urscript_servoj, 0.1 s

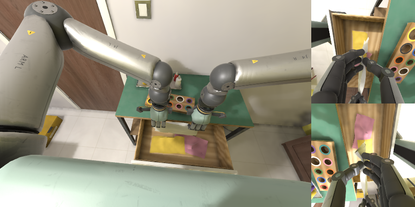R joints 108 37 -117 132 -69 0 1, 379 -163 951, -1 0 -100, -100 -1 1, 0, tips 0 -8 144, 23 5 145, 0 9 147, -23 5 145. L joints 103 12 -109 119 -69 3 16, 380 11 949, 0 -1 -100, 100 -1 0, 0, tips 0 7 144, 23 -5 145, 0 -11 147, -23 -5 145. Torso joints 777. Base. Head 5 56. Camera 126 5 1491, 55 5 -83, 9 -100 0
servoj([1.8772, 0.6493, -2.0506, 2.3063, -1.1958, -0.0021, 0.0204]) # right
rq_move(255) # right
set_thumb([0.000, -0.008, 0.144]) # right
set_index([0.023, 0.005, 0.145]) # right
set_middle([0.000, 0.009, 0.147]) # right
set_ring([-0.023, 0.005, 0.145]) # right
servoj([1.7938, 0.2082, -1.9093, 2.0844, -1.2020, 0.0467, 0.2711]) # left
rq_move(254) # left
set_thumb([0.000, 0.007, 0.144]) # left
set_index([0.023, -0.005, 0.145]) # left
set_middle([0.000, -0.011, 0.147]) # left
set_ring([-0.023, -0.005, 0.145]) # left
set_torso([0.777])
set_base([0.000, 0.000, 0.0000])
set_head([0.0884, 0.9768])

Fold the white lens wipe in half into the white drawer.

servoj([1.8301, 0.6342, -2.0645, 2.3542, -1.1844, -0.0744, 0.0757]) # right
set_thumb([0.000, -0.003, 0.142]) # right
set_middle([0.000, 0.005, 0.145]) # right
set_ring([-0.023, 0.004, 0.145]) # right
servoj([1.7574, 0.2018, -1.9264, 2.1416, -1.1959, -0.0165, 0.3264]) # left
set_thumb([0.000, 0.002, 0.142]) # left
set_index([0.023, -0.006, 0.145]) # left
set_middle([0.000, -0.005, 0.145]) # left
set_base([0.000, 0.000, 0.0003])
